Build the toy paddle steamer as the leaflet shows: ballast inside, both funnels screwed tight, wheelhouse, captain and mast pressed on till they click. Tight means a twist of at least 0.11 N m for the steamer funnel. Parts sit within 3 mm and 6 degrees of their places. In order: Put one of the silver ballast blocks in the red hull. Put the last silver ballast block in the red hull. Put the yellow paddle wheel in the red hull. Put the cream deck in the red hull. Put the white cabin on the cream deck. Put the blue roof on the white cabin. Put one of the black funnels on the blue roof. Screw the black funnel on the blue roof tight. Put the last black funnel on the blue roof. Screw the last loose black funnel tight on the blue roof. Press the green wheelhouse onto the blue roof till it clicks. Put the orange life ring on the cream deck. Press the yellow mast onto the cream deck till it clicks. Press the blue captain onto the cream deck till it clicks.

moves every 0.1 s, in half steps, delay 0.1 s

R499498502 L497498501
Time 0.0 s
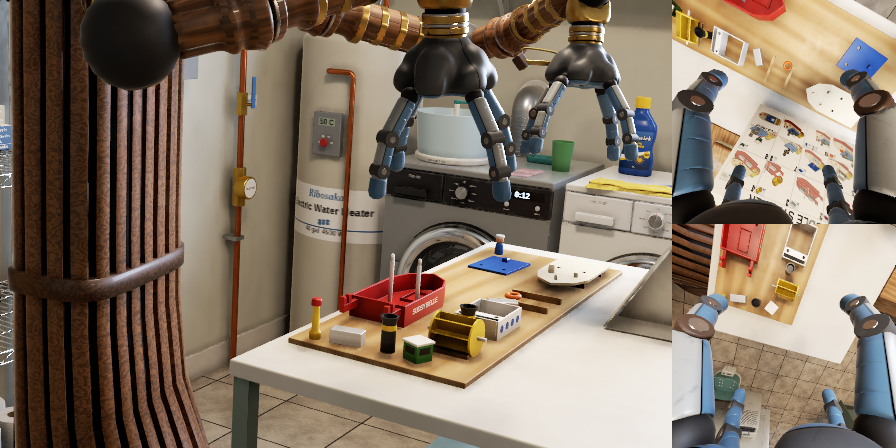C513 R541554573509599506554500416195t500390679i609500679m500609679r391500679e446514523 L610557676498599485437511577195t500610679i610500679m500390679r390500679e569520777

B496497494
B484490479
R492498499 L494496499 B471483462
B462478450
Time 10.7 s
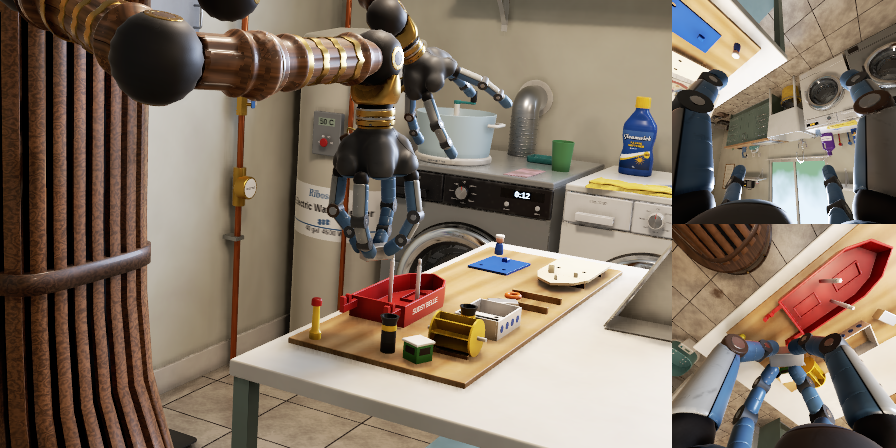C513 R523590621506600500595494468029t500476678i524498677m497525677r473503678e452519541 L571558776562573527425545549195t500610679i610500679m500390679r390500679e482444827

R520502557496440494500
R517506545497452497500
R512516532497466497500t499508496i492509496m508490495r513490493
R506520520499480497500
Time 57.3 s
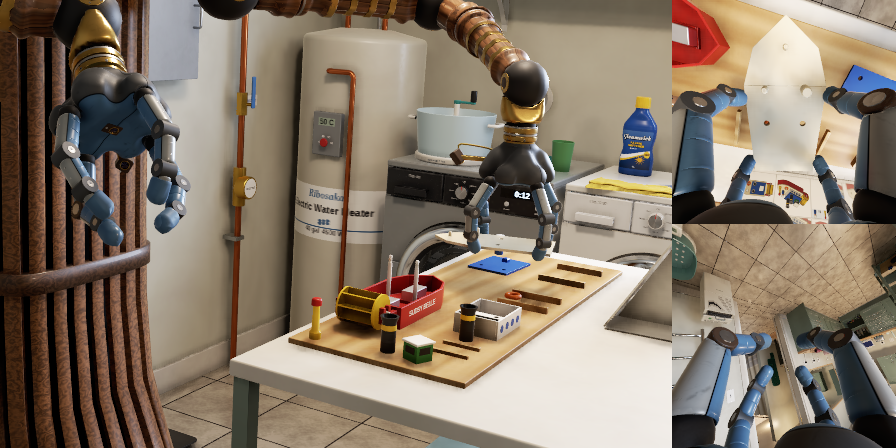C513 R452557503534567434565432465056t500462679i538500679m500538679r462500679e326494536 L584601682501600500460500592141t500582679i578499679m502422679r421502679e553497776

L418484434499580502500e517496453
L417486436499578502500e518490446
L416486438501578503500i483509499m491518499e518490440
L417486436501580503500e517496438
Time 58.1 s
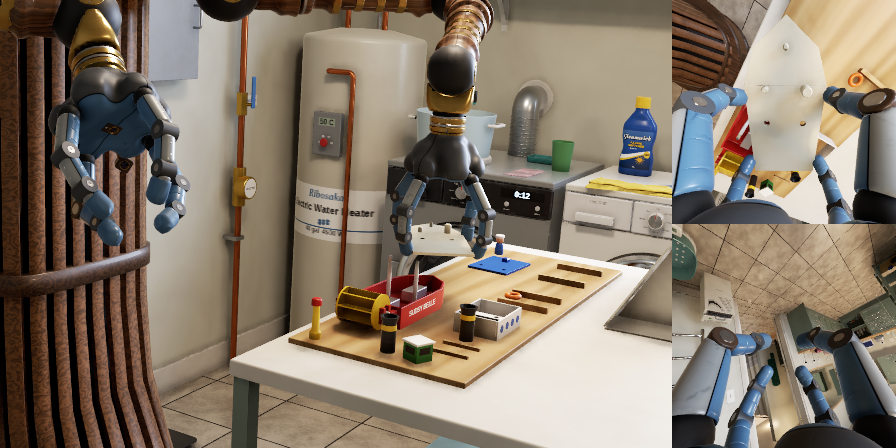C513 R452557502534567434565432465056t500462679i538500679m500538679r462500679e326494536 L548595652500600501574500567141t500582679i578500679m502422679r421502679e560493751

L442502458499554502500e506506443
L454504466499544502500i483510499m490517499r518491499e503506449
L470512478499528502500
L483518490499514502500
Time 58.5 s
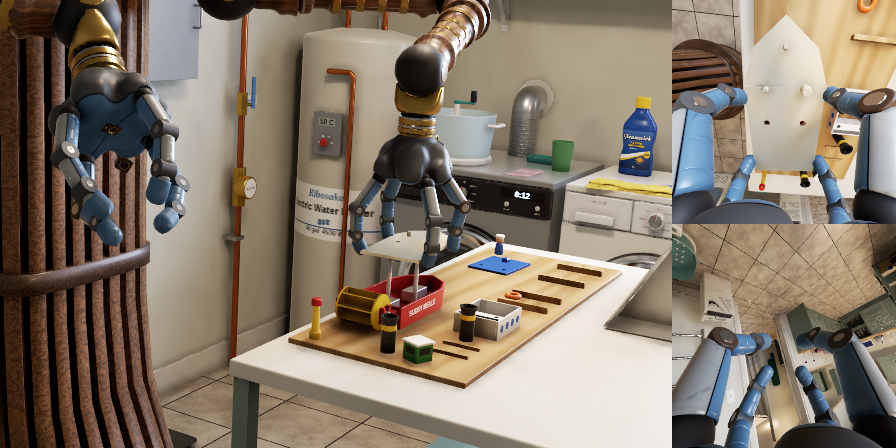C513 R452557502534567434565432465056t500462679i538500679m500538679r462500679e326494536 L536596643499600501594500533141t500582679i578500679m502422679r421502679e561494738

L492512499498506499500
L499504502498502499500
hold
L498498504
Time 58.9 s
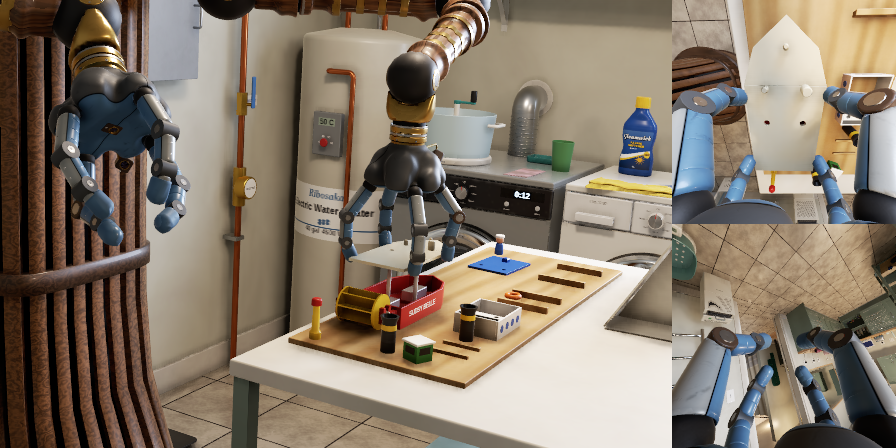C513 R452557502534567434565432465056t500462679i538500679m500538679r462500679e326494536 L533599640499600501597500523141t500582679i578500679m502422679r421501679e561496735

hold
Lm489517498r518490499
hold
hold
hold
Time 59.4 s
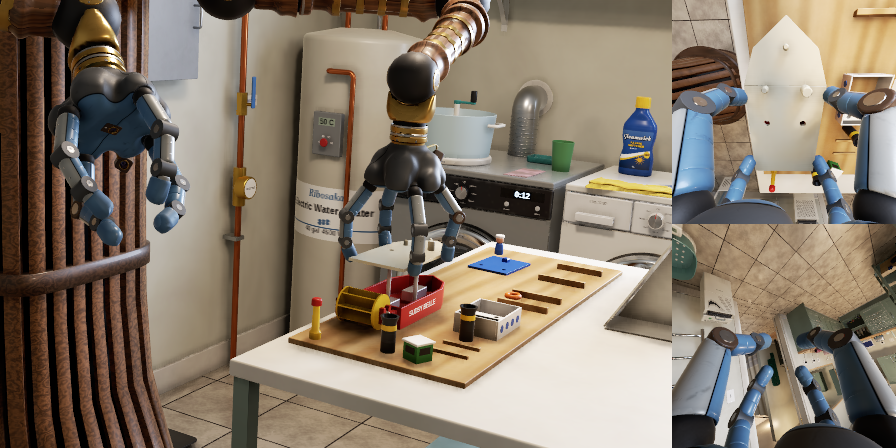C513 R452557502534567434565432465056t500462679i538500679m500538679r462500679e326494536 L533599640499600501597501523141t500582679i578500679m501421679r421501679e561496736

hold
L500498504
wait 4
L500500504501498498500
L500504504
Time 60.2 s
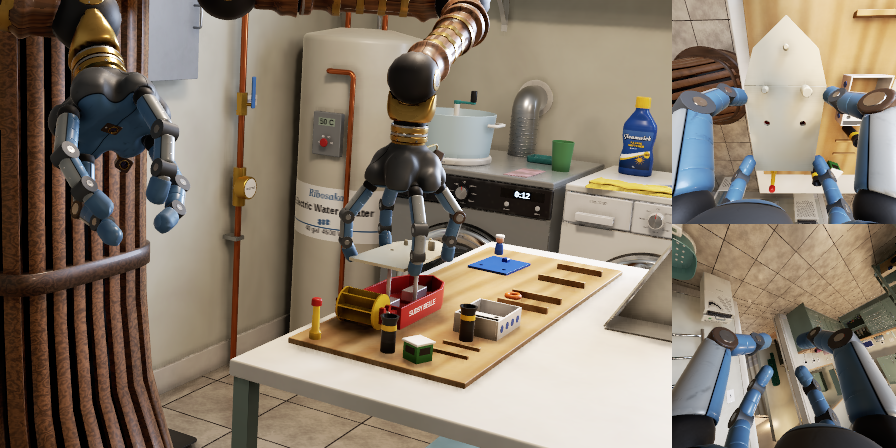C513 R452557502534567434565432465056t500462679i538500679m500538679r462500679e326494536 L533599641499600501597501523141t500582679i578500679m501421679r421501679e561496736

L499506502
L499508502
L501508503
L500510504
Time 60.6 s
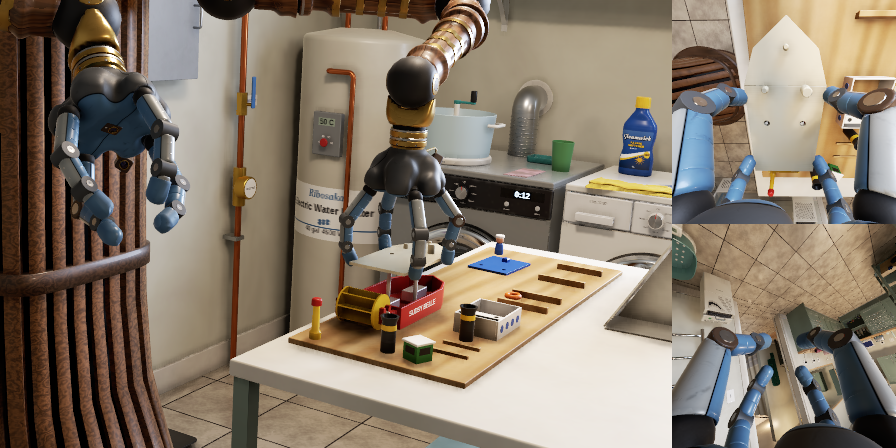C513 R452557502534567434565432465056t500462679i538500679m500538679r462500679e326494536 L533601641500600501597500524141t500582679i578500679m501421679r421501679e561497735

L498510504
L498510504
L499508502m489518499r519489499
L499508502
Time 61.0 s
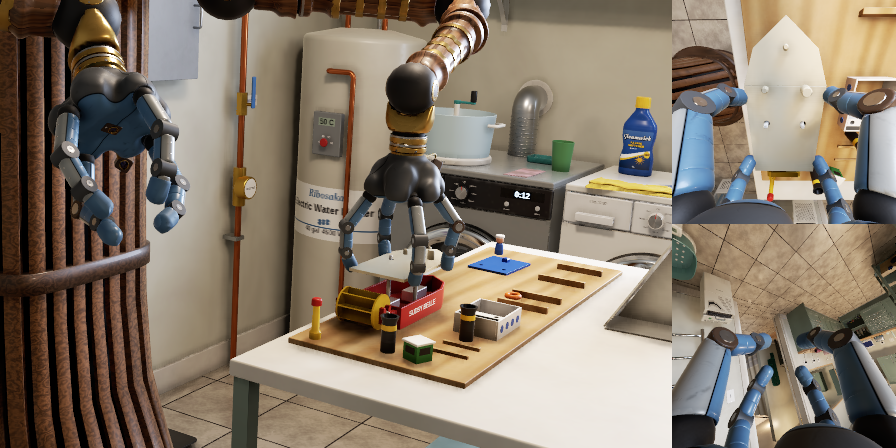C513 R452557502534567434565432465056t500462679i538500679m500538679r462500679e326494536 L533603641500600501597500524141t500582679i578500679m501421679r420501679e561499735

L498512504
L500512504
L501508503
L499508502
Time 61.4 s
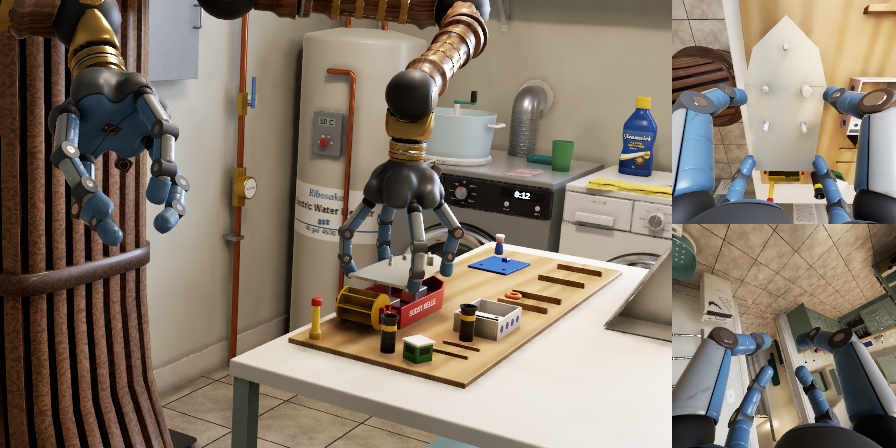C513 R452557502534567434565432465056t500462679i538500679m500538679r462500679e326494536 L533606641500600501597500524141t500582679i578500679m501421679r420501679e561500735

L499508502
L499508502
L499510502e501500494
L498510504
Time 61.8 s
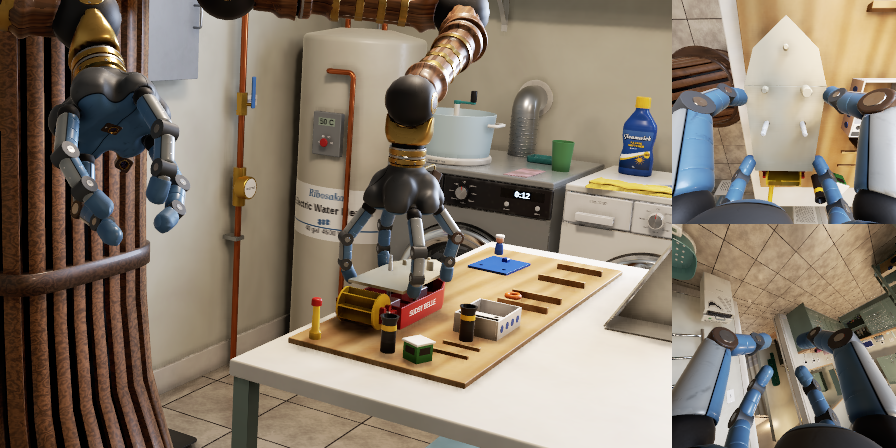C513 R452557502534567434565432465056t500462679i538500679m500538679r462500679e326494536 L533608641500600501597500524141t500582679i578500679m501421679r420501679e561502734

L500508504
L499508502
L499510502
L498510504
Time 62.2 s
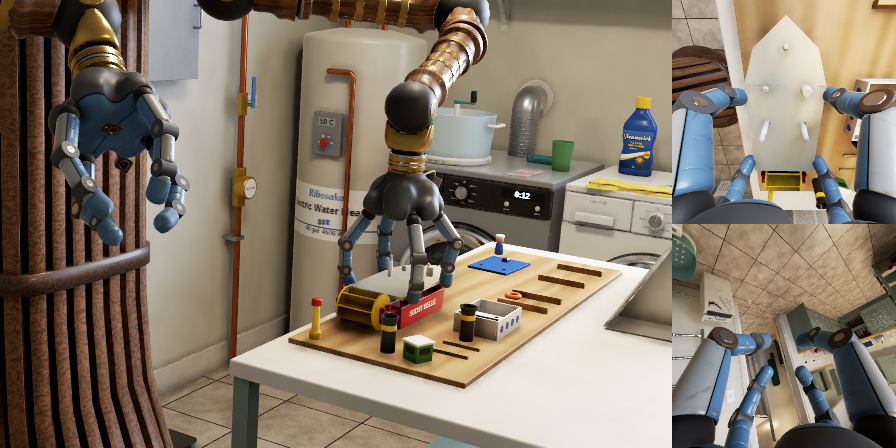C513 R452557502534567434565432465056t500462679i538500679m500538679r462500679e326494536 L533611641500600501597500524141t500582679i578500679m501421679r420501679e561503734

L498508504
L499508502
L499510502
L498508504
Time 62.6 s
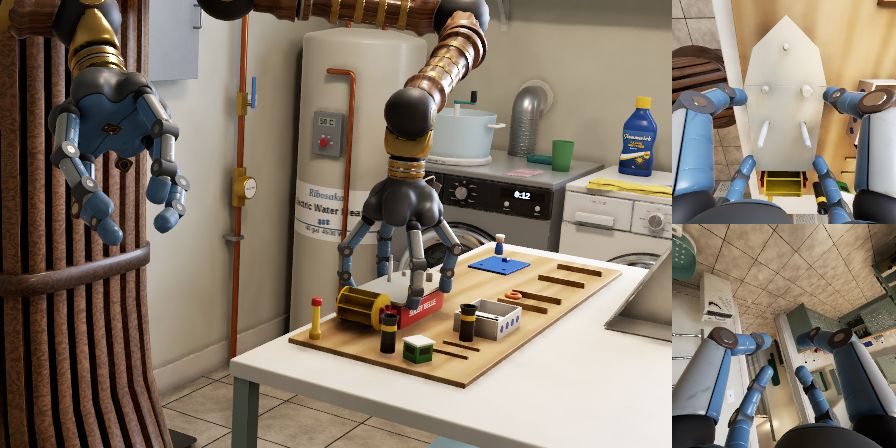C513 R452557502534567434565432465056t500462679i538500679m500538679r462500679e326494536 L533613641500600501597500524141t500582679i578500679m501421679r420501679e561504734

hold
L499498502
hold
hold
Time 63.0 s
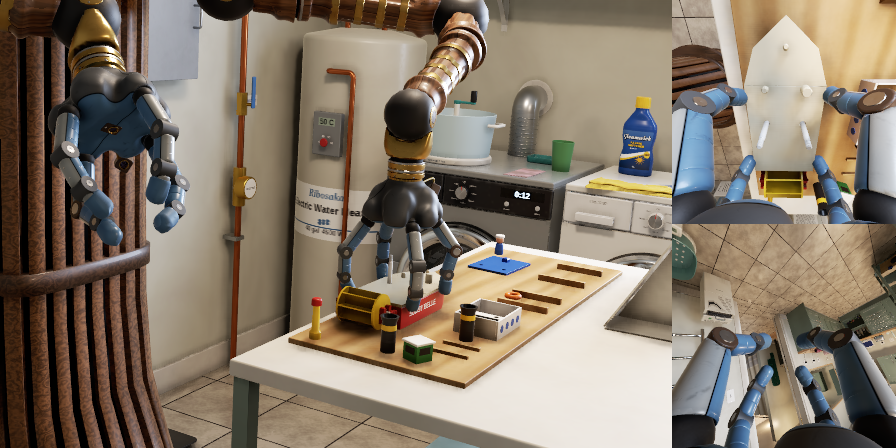C513 R452557502534567434565432465056t500462679i538500679m500538679r462500679e326494536 L533613641499600501597500524141t500582679i578500679m501421679r420501679e561505734

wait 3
Lt500493501i491504500m496510500r510496500
Lt500499500i499501500m499501500r501499500
Lt500501500i501500500m500499500r499500500
L500498504t500501500i501501500m499498500r498499500
Lt500502500i502501500m499498500r498499500
Lt500503500i502501500m499497500r497499500
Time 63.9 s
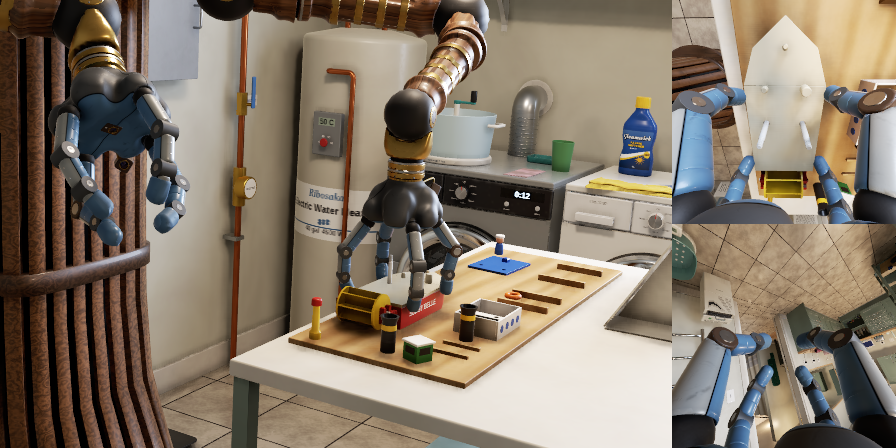C513 R452557502534567434565432465056t500462679i538500679m500538679r462500679e326494536 L533613641500600501597500524145t500584679i580499679m502419679r418502679e561505734

Lt500507500i509501500m498491500r492499500
Li510501500m498491500r492499500
Lt500502500i507501500m499495500r495499500
L499500502i502500500r499499500
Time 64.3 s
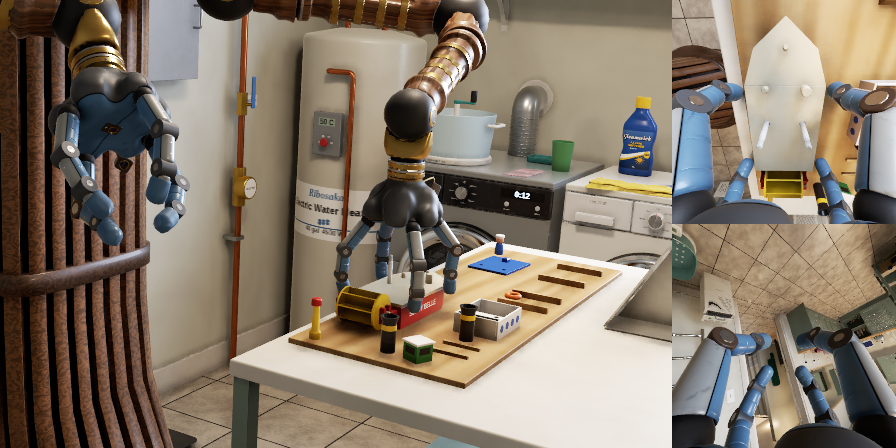C513 R452557502534567434565432465056t500462679i538500679m500538679r462500679e326494536 L533613641500600501597500524158t500590679i587500679m501412679r412501679e561505734

Lt500498500
Li499500500
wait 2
L499496502
hold
L498490504
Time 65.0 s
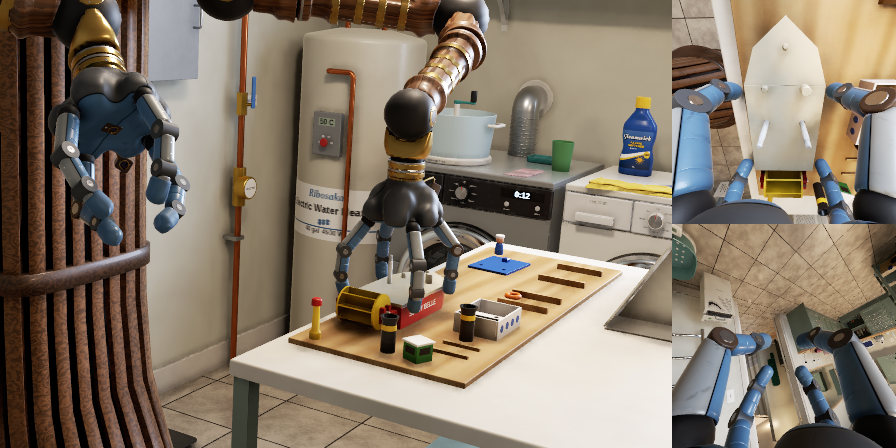C513 R452557502534567434565432465056t500462679i538500679m500538679r462500679e326494536 L533613641500600501597500524158t500589679i589500679m500411679r411500679e561505733

L498474504
L499460502
L499456502
L500464504
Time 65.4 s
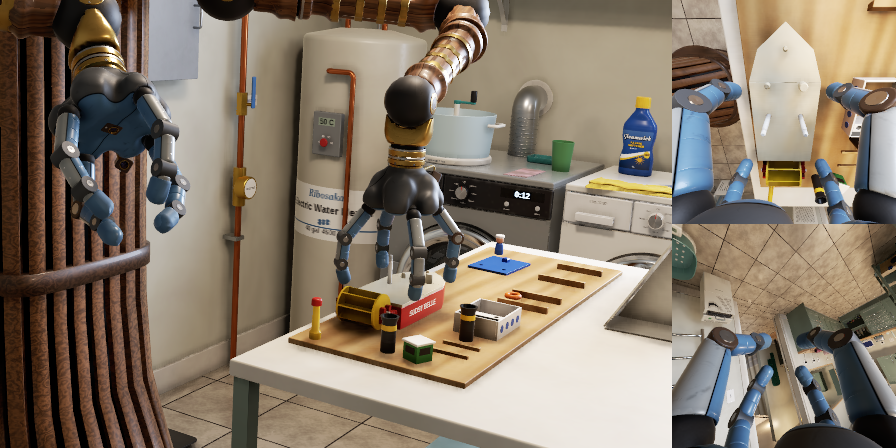C513 R452557502534567434565432465056t500462679i538500679m500538679r462500679e326494536 L533607641500600501597500524158t500589679i589500679m500411679r411500679e561502734

L501480503
hold
hold
hold
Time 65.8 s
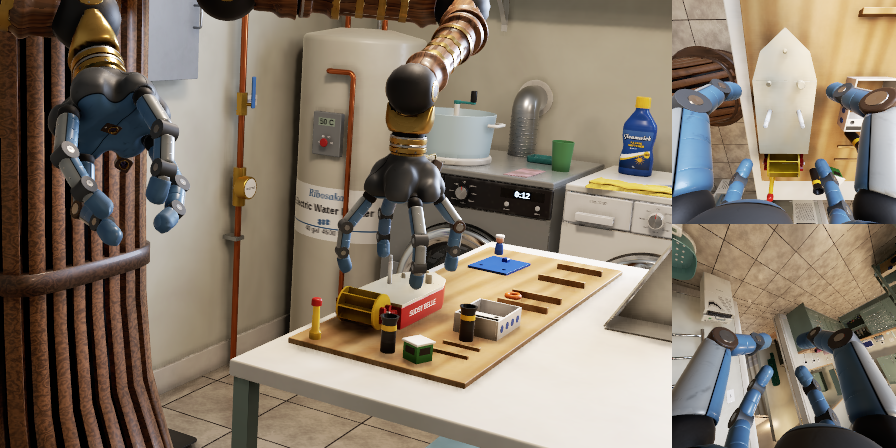C513 R452557502534567434565432465056t500462679i538500679m500538679r462500679e326494536 L533603641500600501597500524158t500589679i589500679m500411679r411500679e561499735

L512502497t500495500i496500500m500505500r505500500
L531502490t500490500i490500500m500511500r510500500e501500494
L548502482t500489500i489500500m500513500r512500500e500500489
L561502477t500492500i489500500m500512500r512500500e500500485
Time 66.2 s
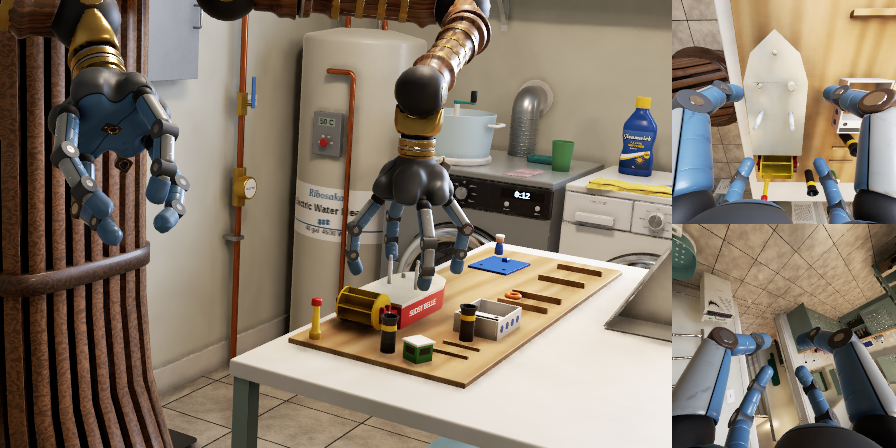C513 R452557502534567434565432465056t500462679i538500679m500538679r462500679e326494536 L538604639500600501597500523144t500582679i583500679m500418679r417500679e561499735

L575502470498500499500t500495500i491500500m500505500r505500500e500504480
L584500465t500496500i496500500m500505500r505500500e499512478
L582500469t500495500i496500500r504500500e499510473
L574506472t500502500i495500500m500507500r507500500e498512475
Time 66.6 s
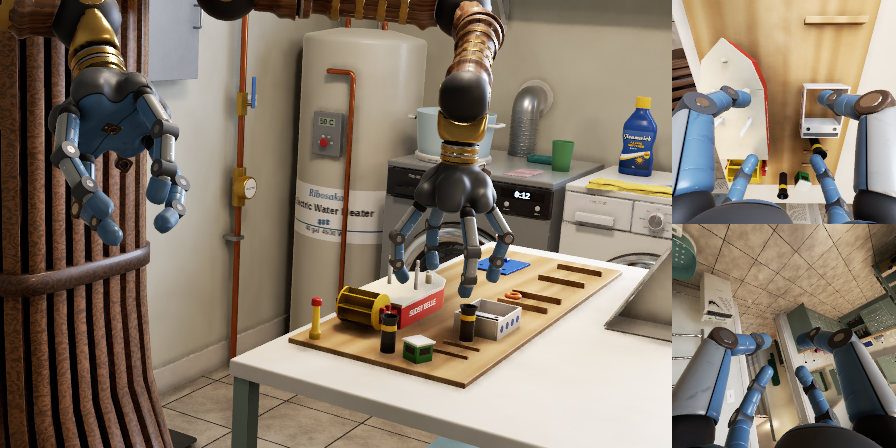C513 R452557502534567434565432465056t500462679i538500679m500538679r462500679e326494536 L555604632499600501597501523129t500575679i574500679m500426679r426500679e561500731

L561512477t500499500i498500500m500501500r502500500e498516475
L548516482t500497500i496500500m500504500r504500500e497518477
L531522490t500491499i491500499m500509499r509500499e497520481
L517520497t500498500i501500500m500498500r499500500e498514490
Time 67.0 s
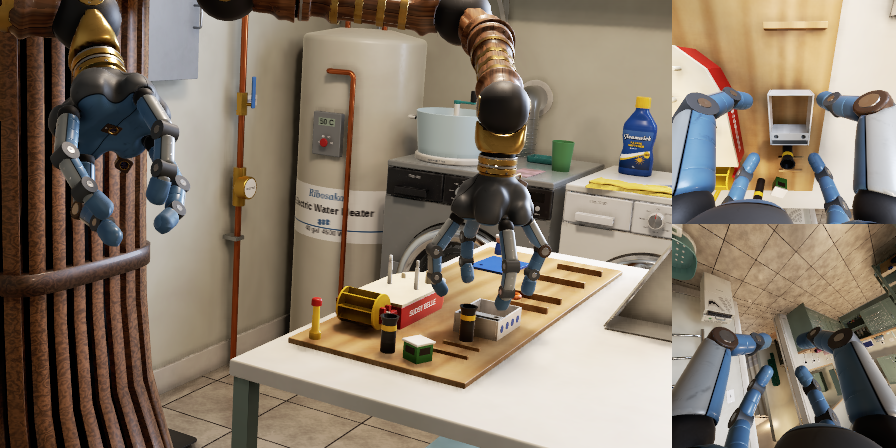C513 R452557502534567434565432465056t500462679i538500679m500538679r462500679e326494536 L567607627499600501597501523124t500573679i571500679m500430679r430500679e561503725

L506512501r496500500
hold
hold
L498500504498500499500t500501500m500499500
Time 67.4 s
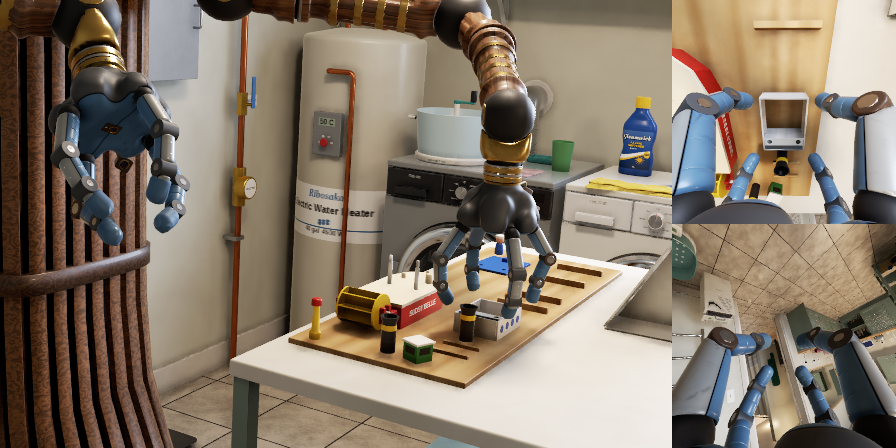C513 R452557502534567434565432465056t500462679i538500679m500538679r462500679e326494536 L569610626500600501597500524123t500571679i571500679m500429679r429500679e561505724

L498500504
hold
hold
L499508502
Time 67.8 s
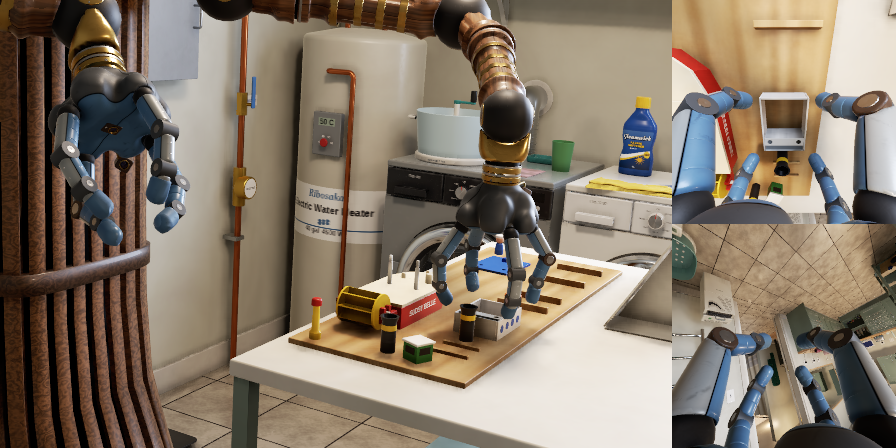C513 R452557502534567434565432465056t500462679i538500679m500538679r462500679e326494536 L569610626500600500597500524123t500572679i571500679m500428679r428500679e561505725

L499520502
L499526502
L498524504
L498518504
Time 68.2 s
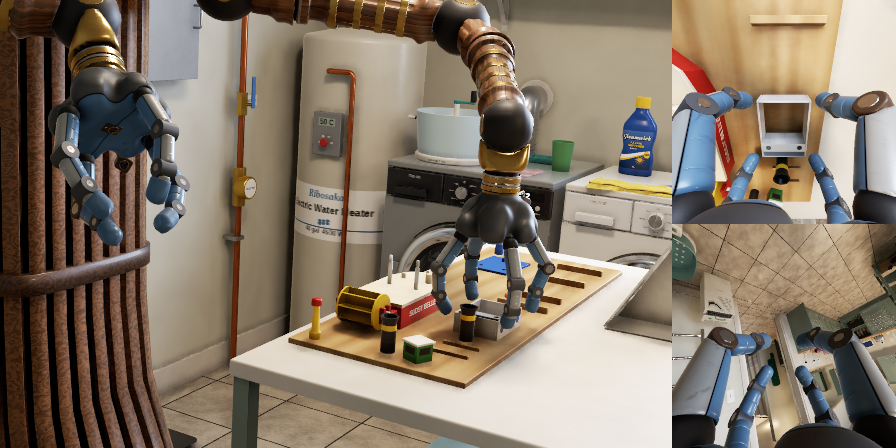C513 R452557502534567434565432465056t500462679i538500679m500538679r462500679e326494536 L569615626500600500597500524124t500572679i571500679m500428679r428500679e560508724

L499512502
L499506502
hold
hold
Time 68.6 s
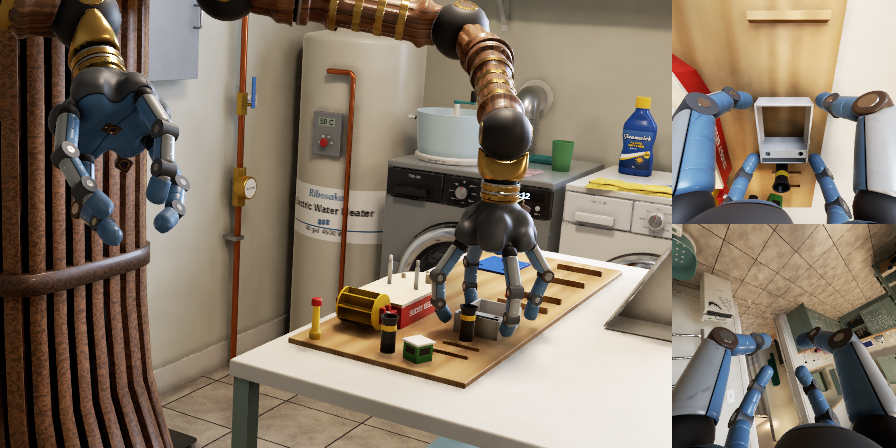C513 R452557502534567434565432465056t500462679i538500679m500538679r462500679e326494536 L569617626500600500597500524123t500572679i571500679m500428679r428500679e560510724

Lt500497500i497500500m500503500r503500500
Lt500495500i495500500m500505500r505500500
Lt500495500
Lt500495500i495500500m500505500r505500500
Lt500495500i495500500m500505500r505500500
Lt500495500i495500500m500505500r505500500
Lt500499500i495500500m500505500r505500500
Lt500498500
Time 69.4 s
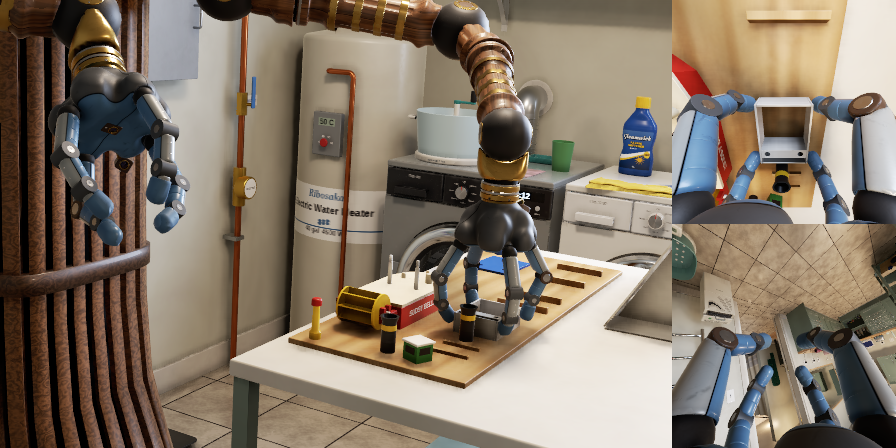C513 R452557502534567434565432465056t500462679i538500679m500538679r462500679e326494536 L569617626500600500597500524108t500564679i564499679m500436679r436500679e560510724

Lt500493499i489501498m499510499r510500499
Lt500487497i482501496m499517497r517499497
Lt500486497i481501496m499518496r518499496
hold
Li484505497m497515497r515496497
Li484508497m495513498r513494498
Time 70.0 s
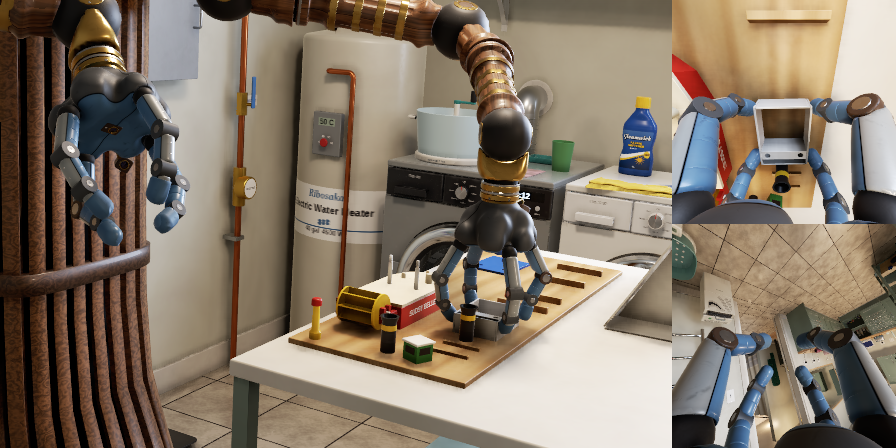C513 R452557502534567434565432465056t500462679i538500679m500538679r462500679e326494536 L569617626500600500597500524099t500560678i560496678m503441678r441504678e560510724

Li484509497m494513498r513493498
hold
Li484510496m493513497r513491497
hold
Li484512496r513491497
hold
Lt500490498i484513496m492513497r513490497
hold
Lm491513497r513489497
L498496504
L498480504m490512497r513488497
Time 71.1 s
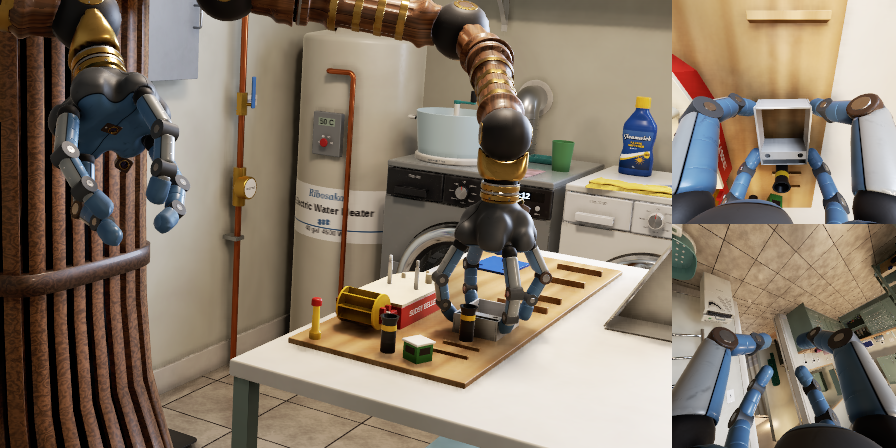C513 R452557502534567434565432465056t500462679i538500679m500538679r462500679e326494536 L569617626500600500597500524099t500560678i560497678m504441678r441503678e560510724

L499458502e503472499
L499434502e504458502
L497418503500494500500m489513497r513487497e503458508
L486426507500466500500e502462510
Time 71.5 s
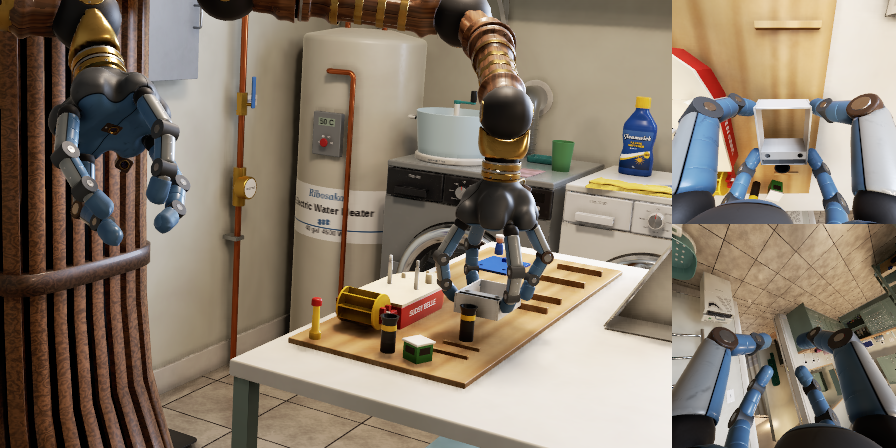C513 R452557502534567434565432465056t500462679i538500679m500538679r462500679e326494536 L569609626500600500597500523099t500560678i560497678m503441678r441503678e561504725

L473444512500438500500e502468510
L467462514500424500500m488513497e501478507
L466474513499420502500e500490509
L467480514499418502500e500494504
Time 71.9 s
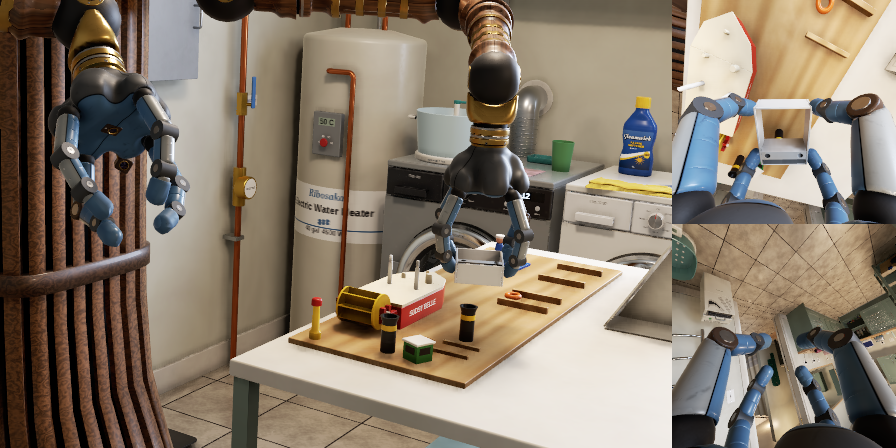C513 R452557502534567434565432465056t500462679i538500679m500538679r462500679e326495536 L563596628501600500575499566099t500560678i560497678m503441678r441503678e561497728

L465486515501418503500e500496504
L466486513499420502500e500496504
L466486513500420500500e500496504
Re505502498 L465488515500420500500e501496503
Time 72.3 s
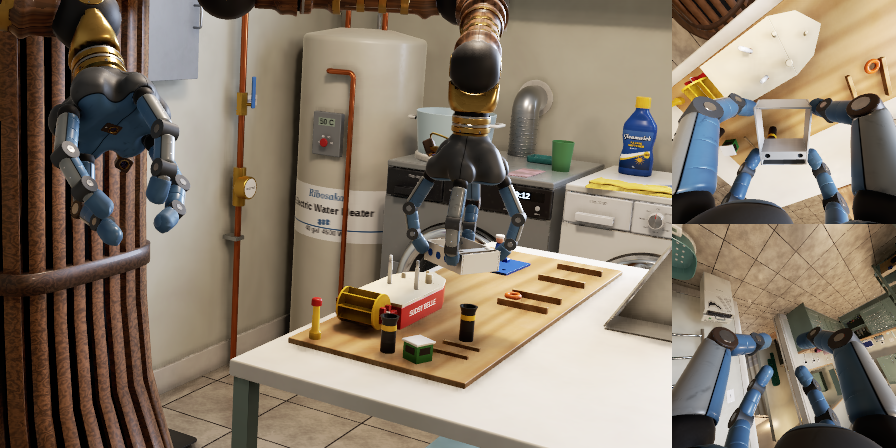C513 R452557502534567434565432465056t500462679i538500679m500538679r462500679e326494536 L557593630501600500529500596099t500560678i560497678m503441678r441503678e561494731

L465490515499420502500e499496502
L466490513499420502500e500500504
L466490513499420502500e500502504
L465492515499420502500e500500504
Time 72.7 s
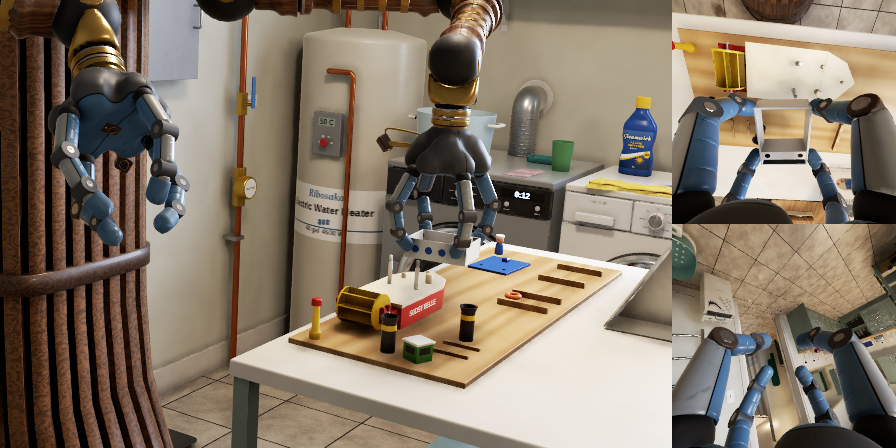C513 R452557502534567434565432465056t500462679i538500679m500538679r462500679e326494536 L549591632501600500467500595099t500560678i560497678m503441678r441503678e561493733

L467496516500420500500e500500504
L466494513500420500500
L464496512499420502500e500506500
L466498513499422502500e500504500
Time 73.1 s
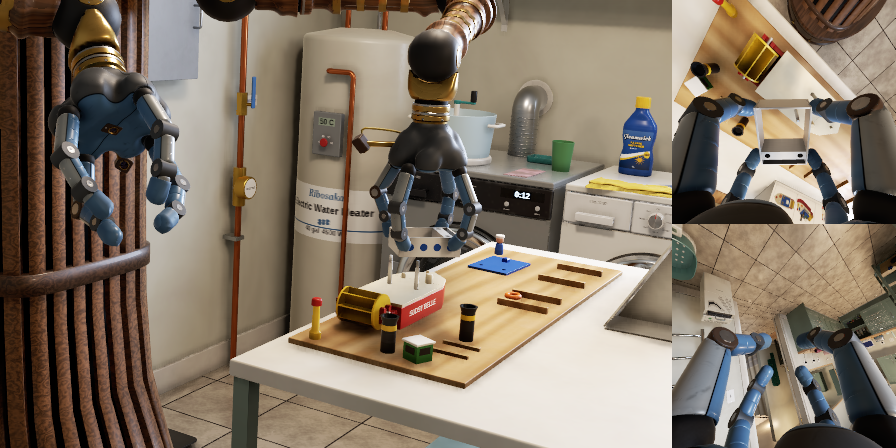C513 R452557502534567434565432465056t500462679i538500679m500538679r462500679e326494536 L541589635501600500414501551099t500560678i560497678m503441678r441503678e561493734

L467502514499424502500e500508500
L470504513499432502500e500510500
L477506512500444500500
L481512509500456500500
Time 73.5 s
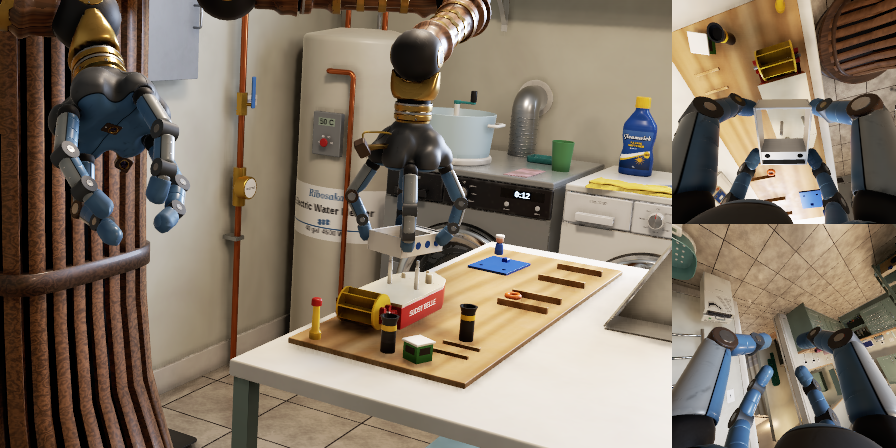C513 R452557502534567434565432465056t500462679i538500679m500538679r462500679e326494536 L534590637500600500400500498099t500560678i560497678m503441678r441503678e561494735

L486520507499472502500
L493520506499486502500
L498510505500494500500
hold
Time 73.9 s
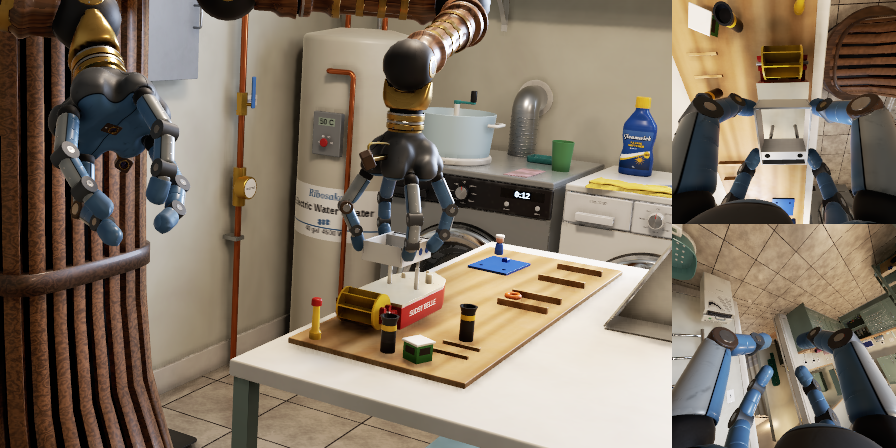C513 R452557502534567434565432465056t500462679i538500679m500538679r462500679e326494536 L532594638500600500402500479099t500560678i560497678m503441678r441503678e561498735

hold
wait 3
L501500503
L502502505497500501500
L500506504
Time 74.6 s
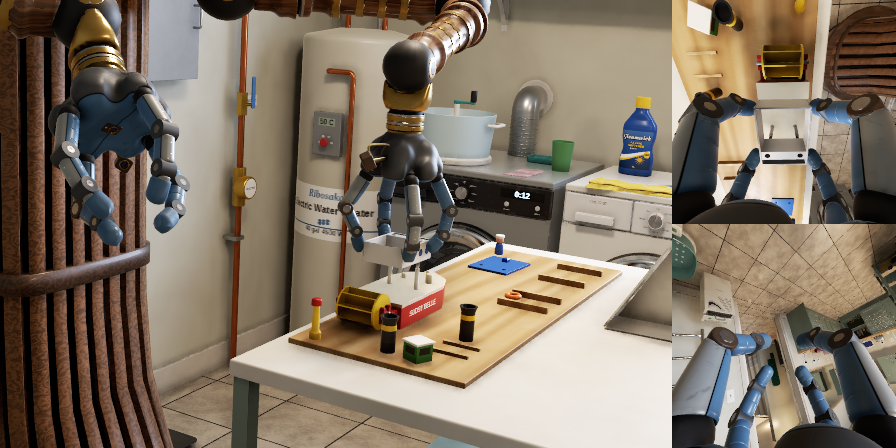C513 R452557502534567434565432465056t500462679i538500679m500538679r462500679e326494536 L532594638500600500402500479099t500560678i560497678m503441678r441503678e561498735

L500508504
L499510502
L499498502
hold
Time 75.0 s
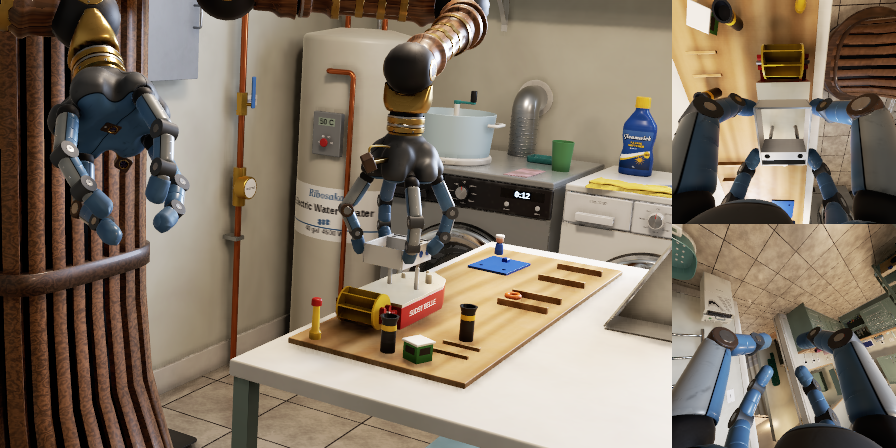C513 R452557503534567434565432465056t500462679i538500679m500538679r462500679e326494536 L532595638500600499402499479099t500560678i560497678m503441678r441503678e561499736

hold
hold
hold
hold
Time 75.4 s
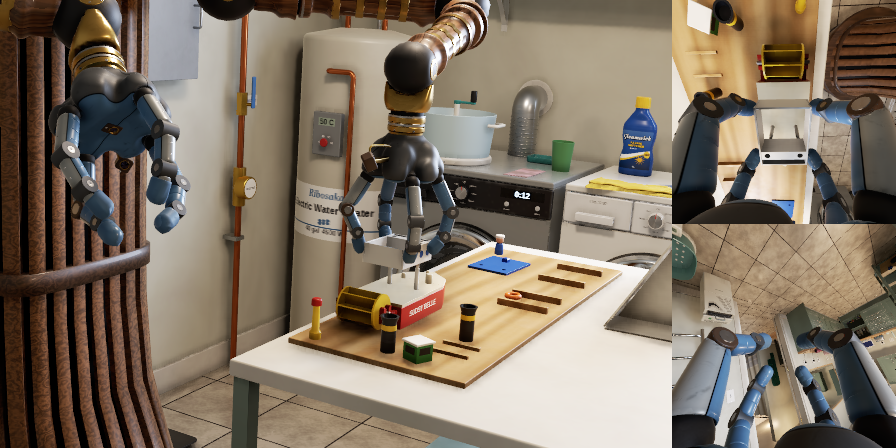C513 R452557502534567434565432465056t500462679i538500679m500538679r462500679e326494536 L532595638499600499402499479099t500560678i560497678m503441678r441503678e561499736

hold
L499496502
hold
L498496504
hold
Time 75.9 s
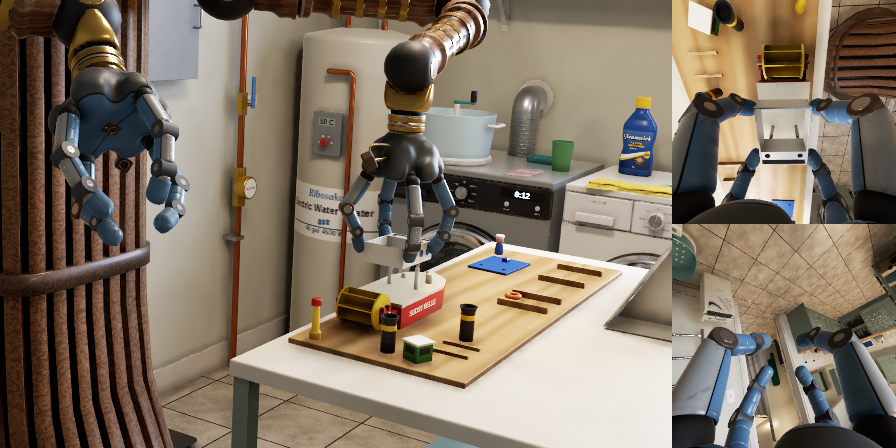C513 R452557502534567434565432465056t500462679i538500679m500538679r462500679e326494536 L532595638499600499402499479099t500560678i560497678m503441678r441503678e561499736

hold
hold
L498500504498500499500
L498500504496500498500
L498502505
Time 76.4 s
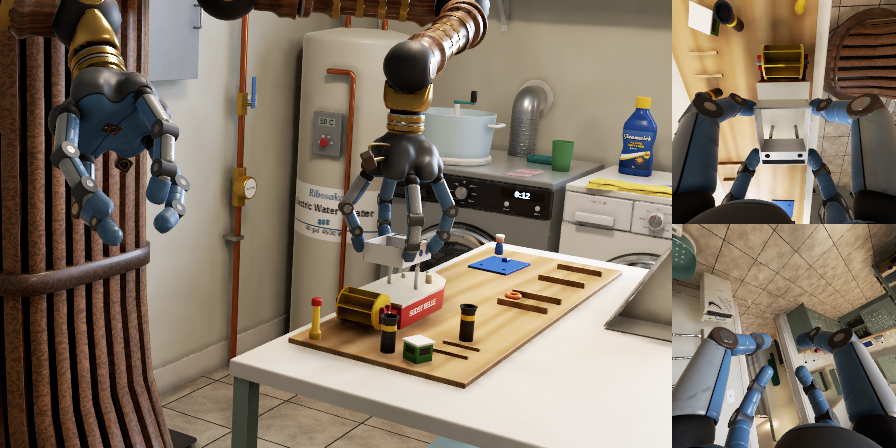C513 R452557502534567434565432465056t500462679i538500679m500538679r462500679e326494536 L532595639500600498402499479099t500560678i560497678m503441678r441503678e561499737

L498506504498500499500
L498510504
L499498502
hold
